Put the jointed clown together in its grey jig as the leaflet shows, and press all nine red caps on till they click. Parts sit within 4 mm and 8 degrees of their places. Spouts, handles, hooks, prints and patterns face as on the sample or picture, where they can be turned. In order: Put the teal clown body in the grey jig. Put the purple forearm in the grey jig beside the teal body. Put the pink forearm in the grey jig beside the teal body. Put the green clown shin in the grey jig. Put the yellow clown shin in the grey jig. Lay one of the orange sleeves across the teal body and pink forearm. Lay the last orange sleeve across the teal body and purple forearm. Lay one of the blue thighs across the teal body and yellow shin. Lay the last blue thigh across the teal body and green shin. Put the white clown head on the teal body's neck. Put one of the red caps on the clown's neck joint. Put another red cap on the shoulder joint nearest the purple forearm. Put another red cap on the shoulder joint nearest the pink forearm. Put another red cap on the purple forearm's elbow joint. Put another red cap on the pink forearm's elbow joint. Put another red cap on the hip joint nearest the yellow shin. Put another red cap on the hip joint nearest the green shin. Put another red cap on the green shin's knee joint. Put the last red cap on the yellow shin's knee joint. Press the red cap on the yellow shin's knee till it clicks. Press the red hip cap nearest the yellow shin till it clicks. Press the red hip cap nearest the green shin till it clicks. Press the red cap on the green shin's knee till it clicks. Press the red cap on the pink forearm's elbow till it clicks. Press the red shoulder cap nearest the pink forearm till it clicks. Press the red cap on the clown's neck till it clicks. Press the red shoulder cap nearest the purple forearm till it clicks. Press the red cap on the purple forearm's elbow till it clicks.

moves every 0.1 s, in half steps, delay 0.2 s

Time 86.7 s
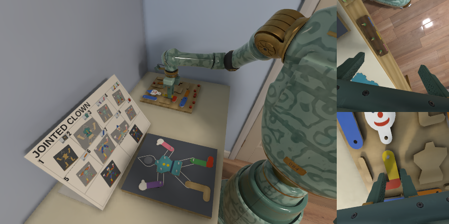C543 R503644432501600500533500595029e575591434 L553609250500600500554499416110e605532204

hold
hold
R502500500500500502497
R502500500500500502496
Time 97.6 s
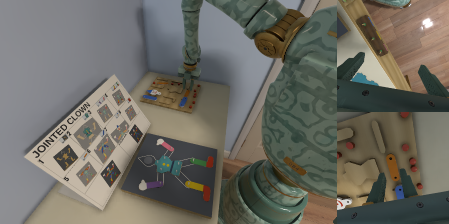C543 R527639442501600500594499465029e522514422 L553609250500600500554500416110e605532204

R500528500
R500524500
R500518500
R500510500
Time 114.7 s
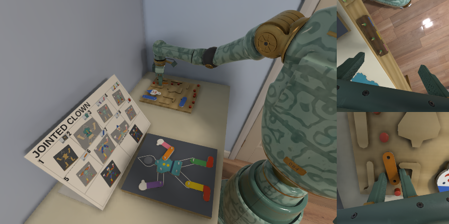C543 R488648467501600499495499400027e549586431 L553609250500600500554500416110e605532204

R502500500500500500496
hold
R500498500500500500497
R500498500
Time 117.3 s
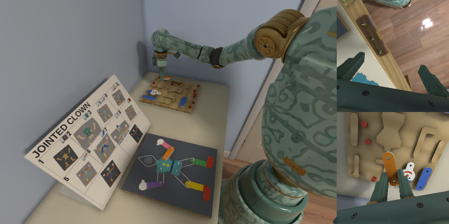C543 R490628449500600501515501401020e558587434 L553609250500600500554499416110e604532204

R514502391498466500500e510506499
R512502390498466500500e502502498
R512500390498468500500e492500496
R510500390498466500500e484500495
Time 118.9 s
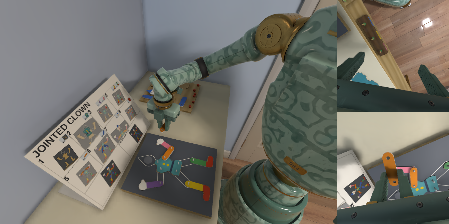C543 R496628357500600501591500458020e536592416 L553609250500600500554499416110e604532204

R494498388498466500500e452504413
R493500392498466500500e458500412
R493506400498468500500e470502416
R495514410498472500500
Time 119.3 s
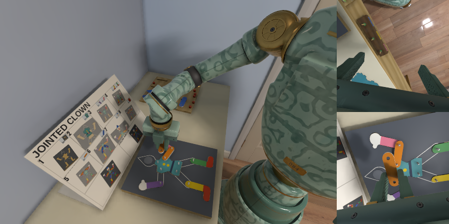C543 R495628333501600500598499481020e524592399 L553609250500600500554499416110e604532204

R497524434498480502500
R498532456498488502500
R499536478500494502500
R498536492
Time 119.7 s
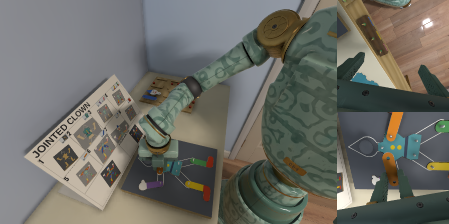C543 R494632317501600500600499499020e521594383 L553609250500600500554499416110e604532204

R500528500500498500500
R500520500
hold
hold
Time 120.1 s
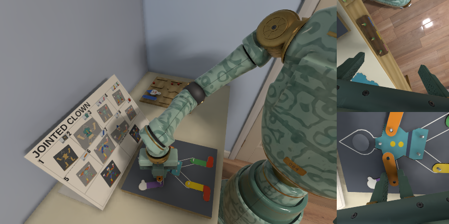C543 R493639315501600500600499501020e524598379 L553609250500600500554500416110e605532204

hold
R502500502
hold
R502500498
R502500496498500500500
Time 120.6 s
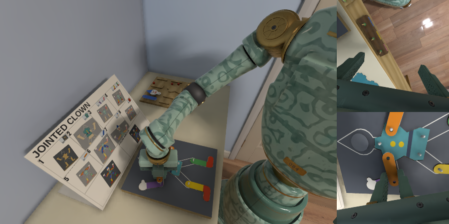C543 R493640315501600500600499501020e525598379 L553609250500600500554500416110e605532204

R504502496
R504504498
R502506498
R502506500
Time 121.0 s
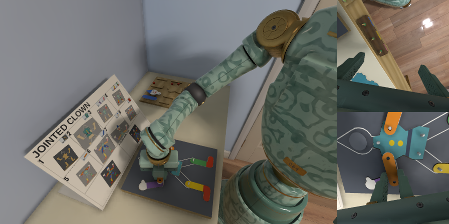C543 R494640314501600499600499501020e525599379 L553609250500600500554500416110e605532204

R500508500
R500510500
R502510500e510508495
R502510500
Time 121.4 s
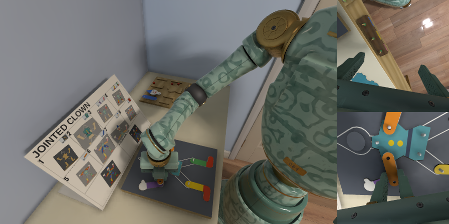C543 R494642314501600499600499501020e526599379 L553609250500600500554500416110e605532204

R500508500
R500506500
hold
hold
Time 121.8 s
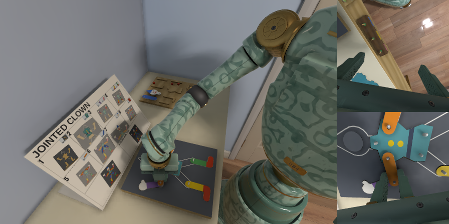C543 R494644314501600499600499501020e527601378 L553609250500600500554500416110e605532204

R502500502
hold
R500500500500500500510
R500500500500500500507
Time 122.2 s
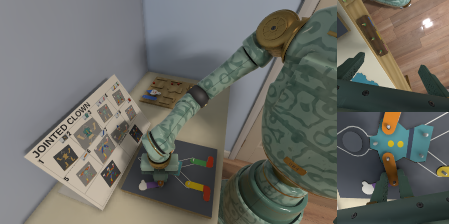C543 R494644314501600499600499501020e528601378 L553609250500600500554500416110e605532204

hold
hold
R500498500
R500494500
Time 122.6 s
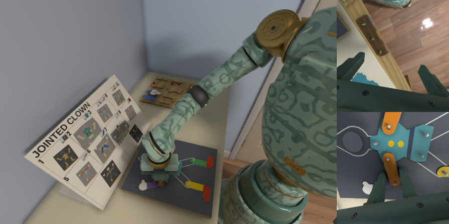C543 R494645314501600499600499501027e528601378 L553609250500600500554500416110e605532204

R500488500
R502480502
R502474504
R503472514
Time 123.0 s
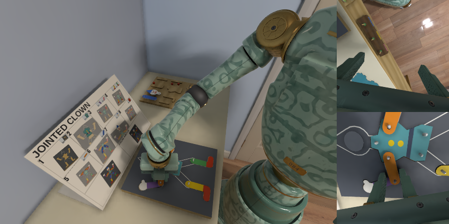C543 R494643314501600499600499501027e527600378 L553609250500600500554500416110e605532204

R507474528500502500507
R513478553500506498500
R520484573500508498500
R524492589500510500500e520490589
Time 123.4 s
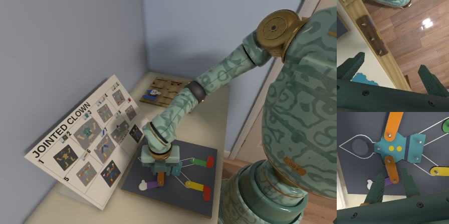C543 R495637319500600499600500500034e525598382 L553609250500600500554500416110e605532204

R525498599500510500500e531490598
R527500603502510500500e535482600
R527500603502510498500e537472600
R527500603500512498500e543464598
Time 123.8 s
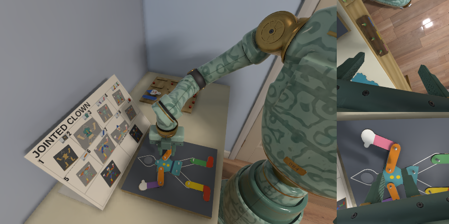C543 R500636338500600498600500493034e529596400 L553609250500600500554500416110e605532204

R527500603500512500500e549458595
R525500603502510500500e556454589
R525500603502510500500e562452581
R527502603502510498500e572458574
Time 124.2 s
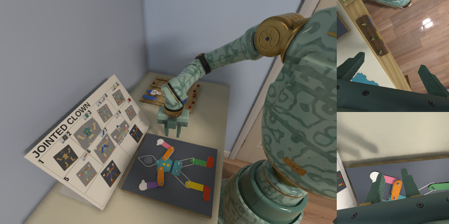C543 R505636360500600499599500485034e538589422 L553609250500600500554500416110e605532204

R525502601500510498500e583472558
R525500601500510500500e594488541
R527500603502510500500e601496529
R527502605502512500500e599498519
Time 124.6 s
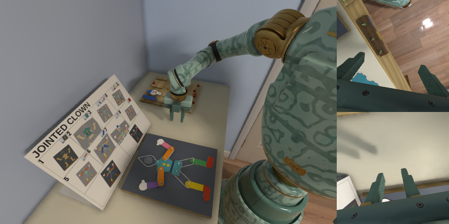C543 R510636382501600498597499477034e554581437 L553609250500600500554500416110e605532204

R527502605502512500500e594500509
R527504603502512500500e586500502
R525506599502510500500e576504496
R522508585502508500500e557506491
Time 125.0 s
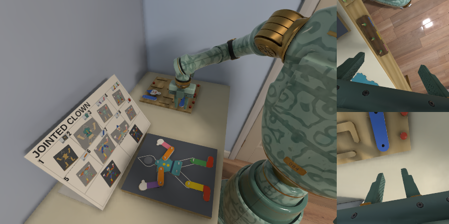C543 R516636404500600498595500469034e575580441 L553609250500600500554500416110e605532204

R517510567502508498500e540506492
R510510541
R507510520
R504508506
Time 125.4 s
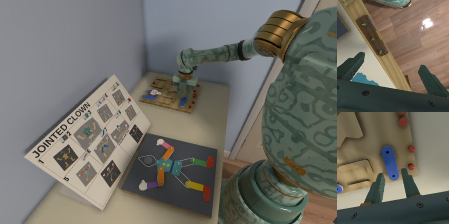C543 R520638420500600499593499464034e588581440 L553609250500600500554500416110e605532204

R500506502
R500502500
hold
hold
